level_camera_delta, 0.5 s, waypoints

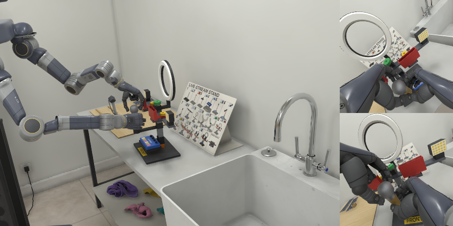R -217 625 1590, -7 42 90, 100 0 8, 17, tips 13 29 124, 18 62 126, 3 62 125, -14 57 122, -27 58 109. L -218 570 1593, 0 100 -1, -96 -1 -29, 46, tips 15 -16 124, 24 -77 125, 6 -77 125, -10 -40 66, -22 -39 59. Base. Camera 828, -3 36 93, 100 8 0

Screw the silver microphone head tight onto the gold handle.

R500501499500500500485t503532486i501478491m502491496r500499500l500501500 L501500499501399501490t500495500i500505500m500504500r500500500l500500500 B500500500
